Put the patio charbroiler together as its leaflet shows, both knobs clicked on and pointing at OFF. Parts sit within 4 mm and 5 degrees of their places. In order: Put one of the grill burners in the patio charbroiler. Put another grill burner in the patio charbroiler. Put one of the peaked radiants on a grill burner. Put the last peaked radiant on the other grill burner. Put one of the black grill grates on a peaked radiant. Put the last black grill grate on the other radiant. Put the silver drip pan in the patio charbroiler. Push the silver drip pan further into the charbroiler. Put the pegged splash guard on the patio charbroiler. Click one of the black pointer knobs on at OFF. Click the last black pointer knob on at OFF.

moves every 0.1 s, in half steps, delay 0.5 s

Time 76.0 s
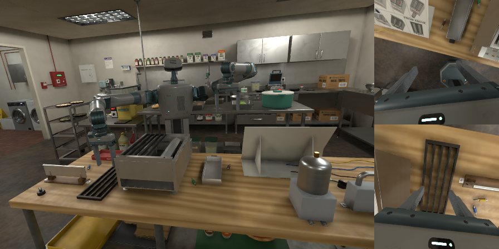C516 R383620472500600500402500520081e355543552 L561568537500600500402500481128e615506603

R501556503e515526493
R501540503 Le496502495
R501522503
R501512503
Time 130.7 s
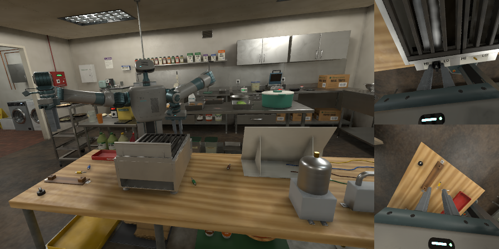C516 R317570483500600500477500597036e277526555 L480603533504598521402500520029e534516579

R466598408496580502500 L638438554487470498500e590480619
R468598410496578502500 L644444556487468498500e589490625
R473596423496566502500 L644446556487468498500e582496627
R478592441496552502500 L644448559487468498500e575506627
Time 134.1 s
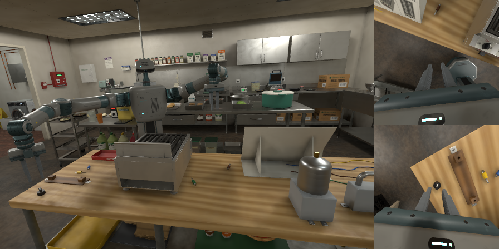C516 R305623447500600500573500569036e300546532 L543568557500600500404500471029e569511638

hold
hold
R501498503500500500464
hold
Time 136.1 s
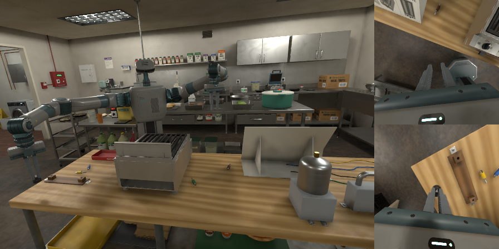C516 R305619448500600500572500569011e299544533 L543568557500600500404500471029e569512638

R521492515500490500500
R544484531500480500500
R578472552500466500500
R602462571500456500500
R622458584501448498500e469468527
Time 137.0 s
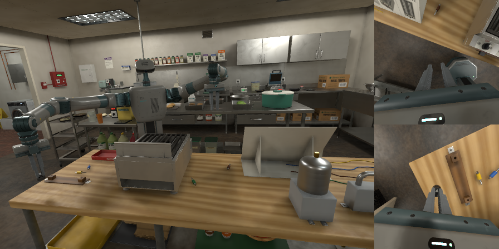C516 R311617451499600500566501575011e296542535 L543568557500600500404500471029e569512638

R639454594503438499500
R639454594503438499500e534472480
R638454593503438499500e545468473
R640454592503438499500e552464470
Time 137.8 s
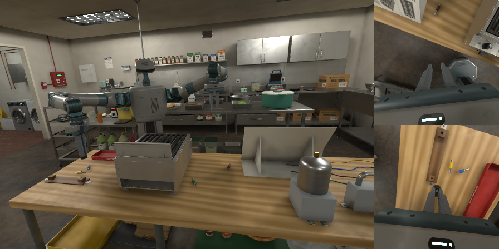C516 R353603479499600499506501600011e292533539 L543568557500600500404500471029e569512638

R639456591501438498500e599464462
R640456592501440498500e608464463
R639458594501440498500e616464466
R638464593501438498500e624468469
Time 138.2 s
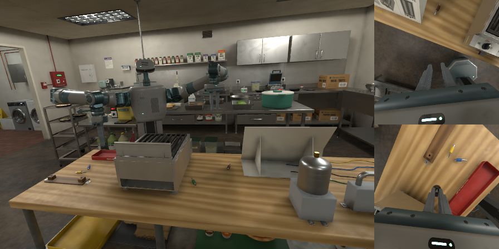C516 R376596494499600499472501596011e301527534 L543568557500600500404500471029e569511638

R638474593501438498500e631474472
R639484594501438498500e636482475
R639492594503438499500e646490479
R636504595503438499500e647498485
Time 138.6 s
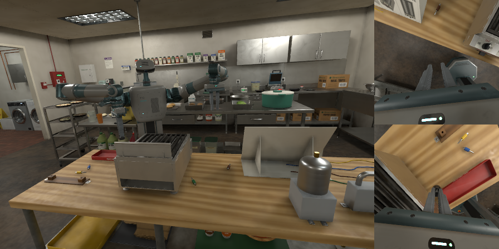C516 R399589508499600499441500581011e316521528 L544568557500600500404500471029e569511638

R629516587501442498500
R597544567499456497500
R561568545499472497500
R527576524501486498500
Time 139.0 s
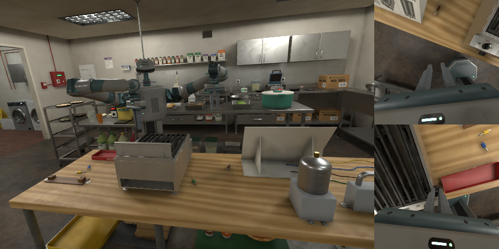C516 R421584523499600499417500556011e337515524 L544568557500600500404500471029e569511638

R509564508
R501538503
hold
hold
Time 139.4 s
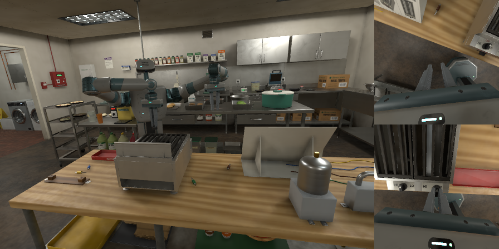C516 R443587537499600500403499526011e360515522 L544568557500600500404500471029e569511638

R499500502
hold
hold
hold
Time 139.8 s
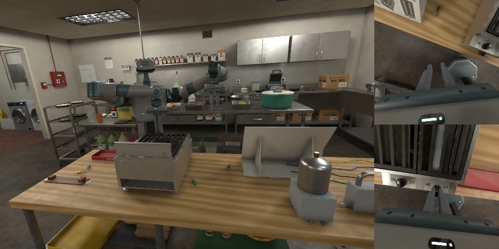C516 R447598540500600500402500520011e365522520 L544568557500600500404500471029e569511637

hold
R494498501
hold
hold
hold
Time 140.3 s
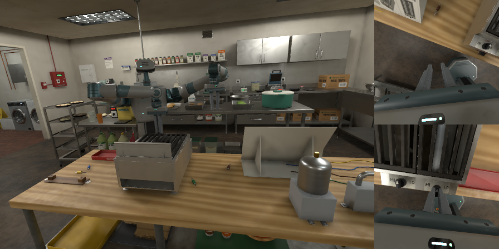C516 R447599540500600500402500520011e365523520 L544568557500600500404500471029e569511638

R497498501
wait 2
R497508501498500499500
R497516501
R497524501
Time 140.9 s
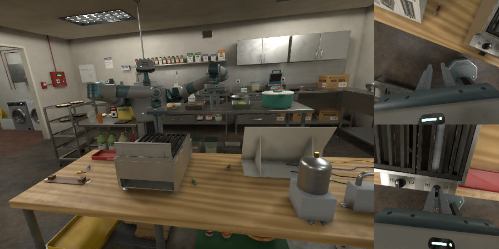C516 R446599540500600500402500520011e364523520 L544568557500600500404500471029e569511638

R497526501
R497528501
R497528501e507514497
R497526501
R497526501
R497526501
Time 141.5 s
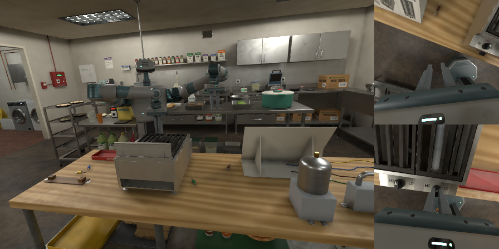C516 R446601539500600500402500520011e364524519 L544568557500600500404500471029e569511638

hold
hold
hold
R497516501
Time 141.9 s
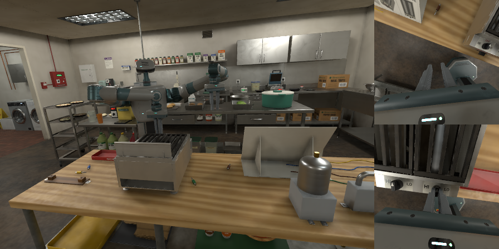C516 R446604540500600500402500520011e365526519 L544568557500600500404500471029e569511638

R497508501
R497502501
R497496501
hold
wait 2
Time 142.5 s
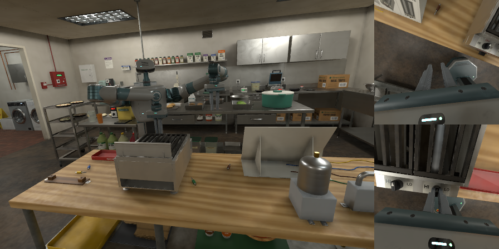C516 R446604540500600500402500520011e365526519 L544568557500600500404500471029e569511637

R497496501499500502518
hold
hold
hold
R496488502
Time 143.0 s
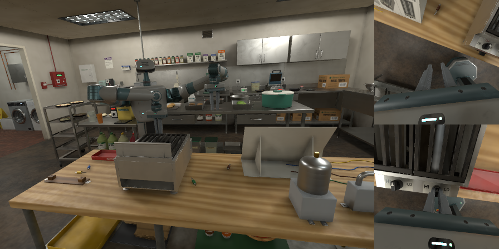C516 R446604540500600500402500520011e365526519 L544568557500600500404500471029e569511638

R496470502
R496440502500500500540
R496412502500500500540
R494388505500500500540
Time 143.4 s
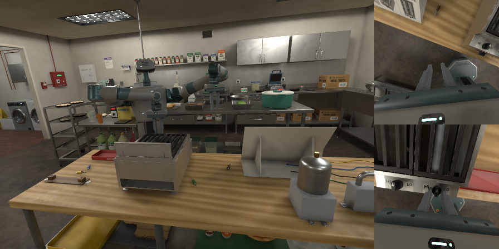C516 R446604539500600499402500520029e365525519 L544568557500600500404500471029e569511638

R492378509500500500540e487430523
R489382512500500500540
R486394513500500500528
R488414511
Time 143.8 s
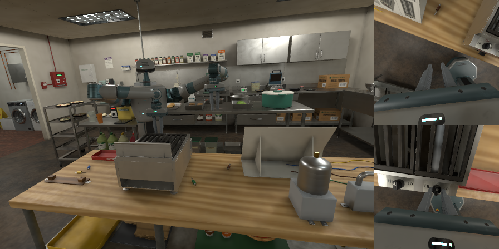C516 R446600539499600499402500520031e365523520 L544568557500600500404500471029e569511638

R489436509
R491460506
R494478505
hold
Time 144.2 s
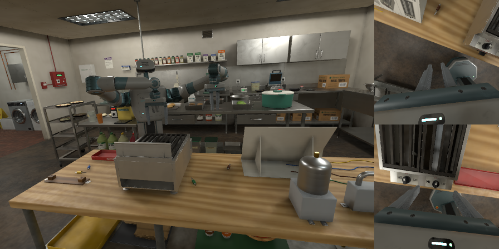C516 R445582540500600499402500520111e363512523 L544568557500600500404500471029e569511638

hold
hold
hold
hold
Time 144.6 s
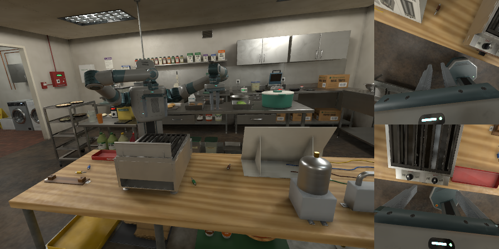C516 R444570542500600499402500520128e361506525 L544568557500600500404500471029e569511638

hold
hold
hold
hold
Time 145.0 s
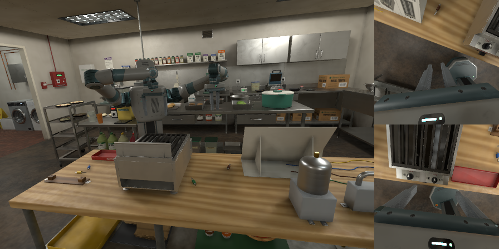C516 R444569542499600499402500520128e361506526 L544568557500600500404500471029e569511638

hold
hold
hold
hold
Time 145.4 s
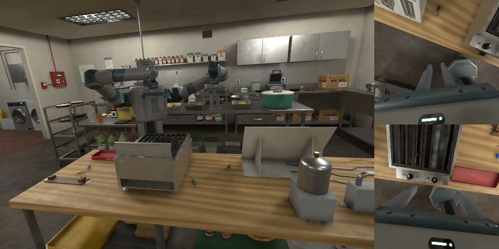C516 R444569542499600499402500520128e361506526 L544568557500600500404500471029e569511638

hold
hold
hold
hold
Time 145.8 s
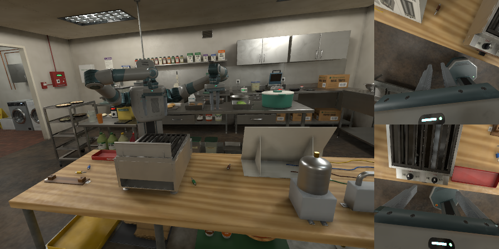C516 R444569542499600499402500520128e361506526 L544568557500600500404500471029e569511638

done
